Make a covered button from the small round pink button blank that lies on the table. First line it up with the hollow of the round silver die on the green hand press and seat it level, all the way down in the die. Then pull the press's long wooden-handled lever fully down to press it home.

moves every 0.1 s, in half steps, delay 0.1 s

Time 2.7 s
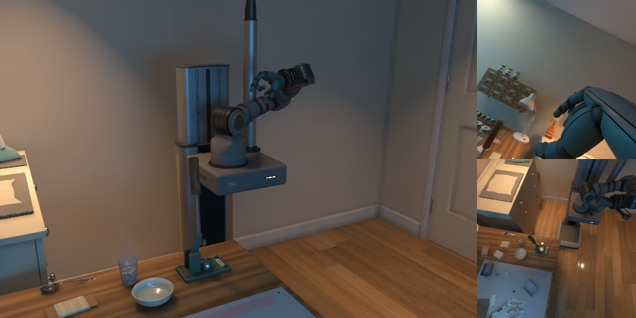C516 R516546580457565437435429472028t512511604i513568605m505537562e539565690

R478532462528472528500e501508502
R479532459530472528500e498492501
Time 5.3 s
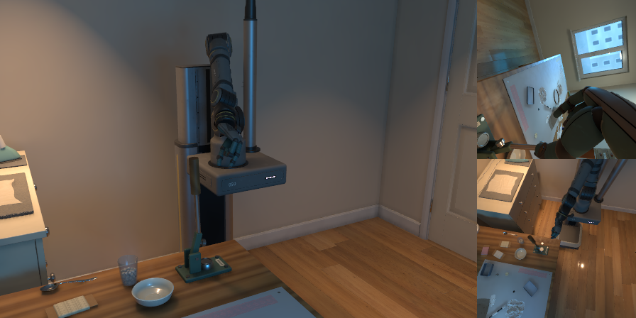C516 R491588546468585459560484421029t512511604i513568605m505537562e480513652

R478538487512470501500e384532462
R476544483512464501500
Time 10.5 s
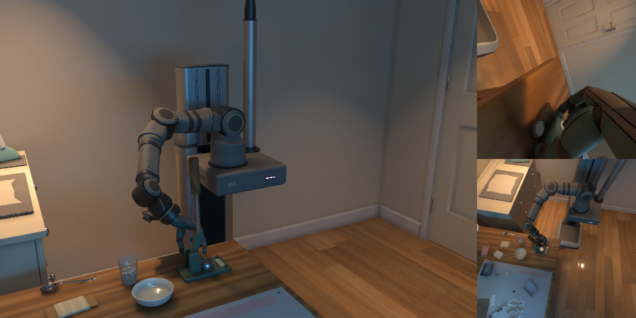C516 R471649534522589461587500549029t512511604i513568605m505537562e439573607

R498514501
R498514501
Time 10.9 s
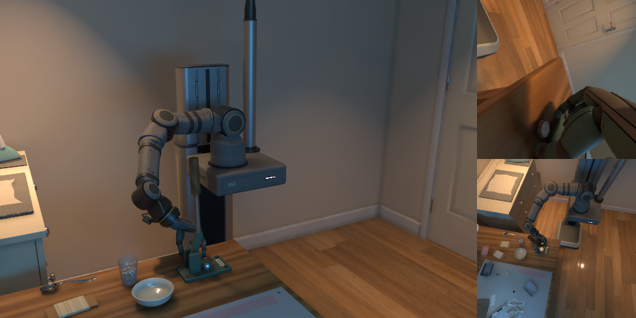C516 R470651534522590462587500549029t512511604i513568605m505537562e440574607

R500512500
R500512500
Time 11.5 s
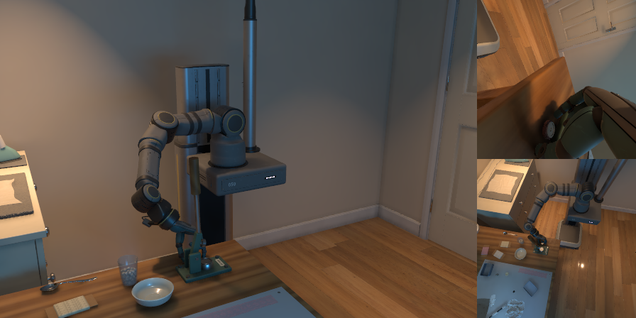C516 R470653534522590462587500549029t512511604i512568605m505537562e440575607

hold
Rt501500500
hold
Rt500502500i500498500
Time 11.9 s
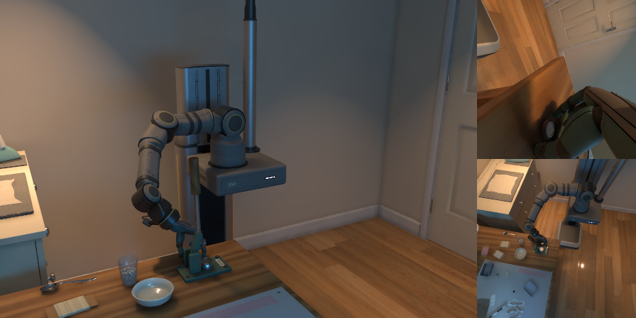C516 R470653534522590462587500549029t512511604i513568605m505537562e440575607

R500500500
R497498499t501507499i501493499m500500499
Rt501513498i501488498m500500497
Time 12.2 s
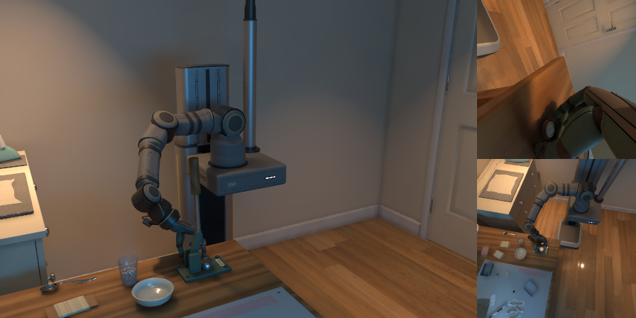C516 R470653534522590462587500549026t512513604i513565605m505537562e440575607

R497498499t501515498i501486498
R500492500t501512498i501488498m500500497
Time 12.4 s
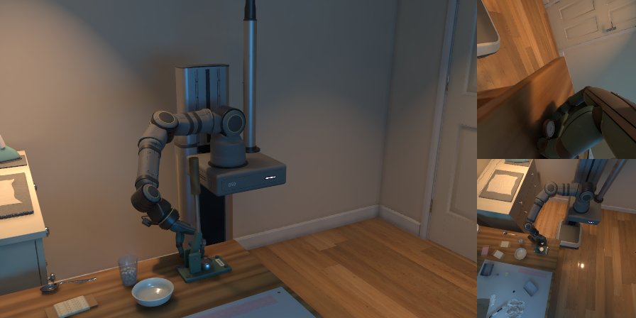C516 R470653534522590462587500549012t513522603i513557604m505537560e440575607

R501484502t499496501i499504501m500500502
R501482502t500499501i500501501
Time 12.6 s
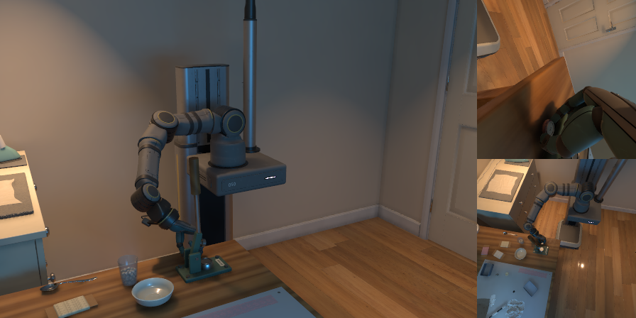C516 R470652534522590462587500549011t513523603i513556604m505537559e439574607

Rt500504499i500496499m500500501
Rt501512497i501488497m500500497
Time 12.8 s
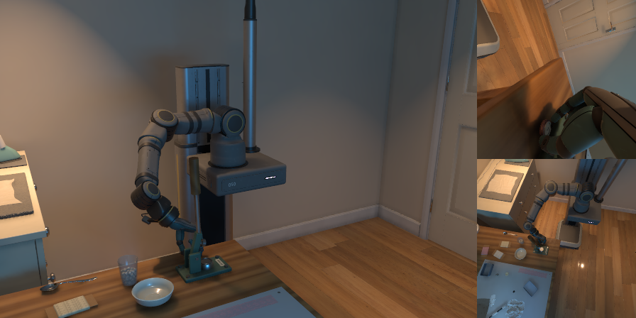C516 R470650534522590462587500549012t513522604i513556605m505537561e439574607

Rt501512497i501489497m500500497
Rt499500502i499502502m500500502
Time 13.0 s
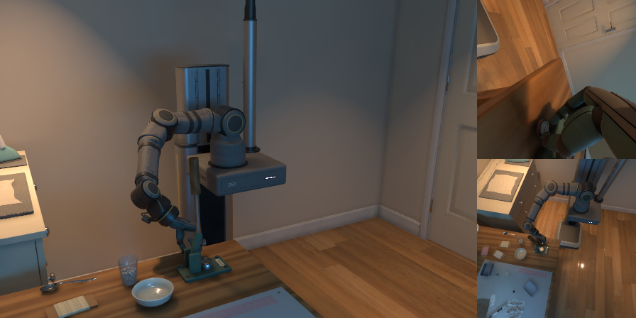C516 R470650534522590462587500549000t514530602i514548602m506537559e439573607

Rt499496503i499504503
Rt499497503i499503503
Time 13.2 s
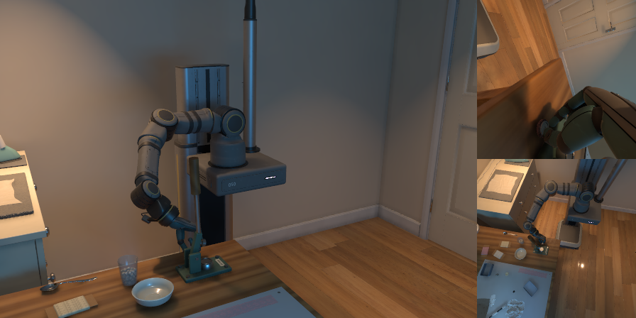C516 R470650534522590462587500549003t513528604i513552605m506536561e439573607

Rt500501500i500498500
Rt500501499i500498499
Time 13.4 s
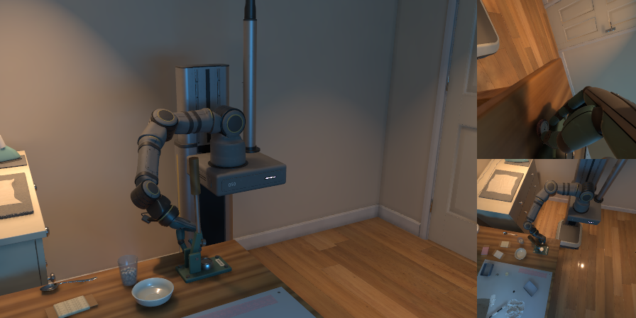C516 R470650534522590462587500549004t513528605i513552606m506537562e439573607

Rt500495500i500504500
Rt500489500i500511500
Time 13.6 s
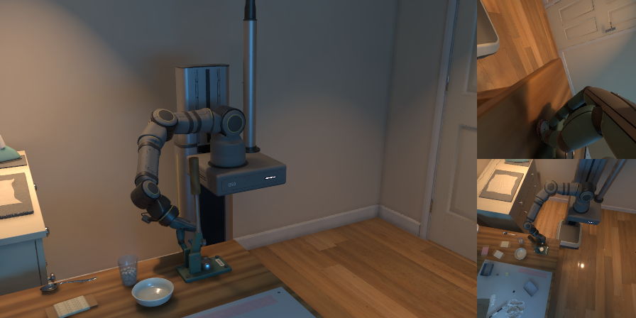C516 R470650534522590462587500549004t513527604i513551605m506537562e439573607

Rt500488500i500513500
Rt500491500
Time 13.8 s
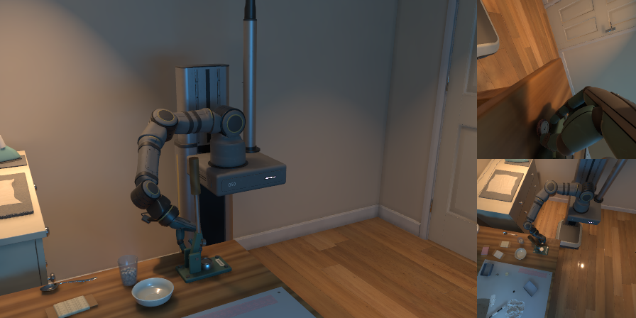C516 R470650534522590462587500549015t513520604i513559605m506537562e439573607

hold
hold
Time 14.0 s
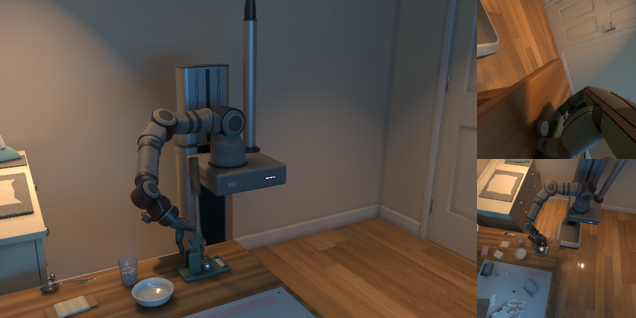C516 R470650534522590462587500549021t513516604i513564605m506537562e439573607

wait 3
R500506500
R501510502
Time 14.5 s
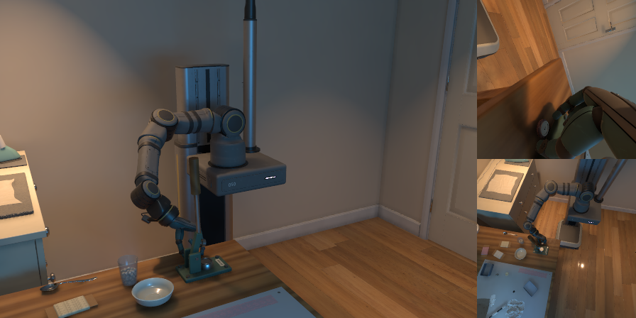C516 R470650534522590462587500549023t512515604i513564605m506537562e439574607

R501514502
R501512502
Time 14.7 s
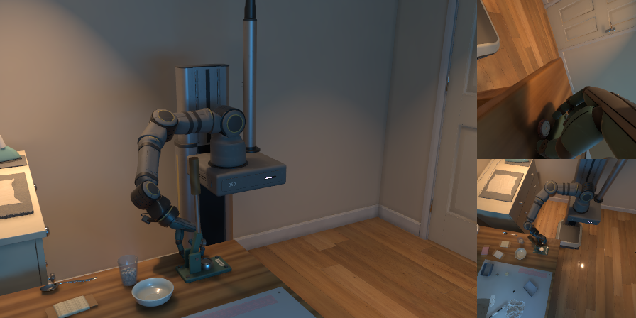C516 R470651534522590462587500549023t512515604i513564605m506537562e439574607

hold
hold
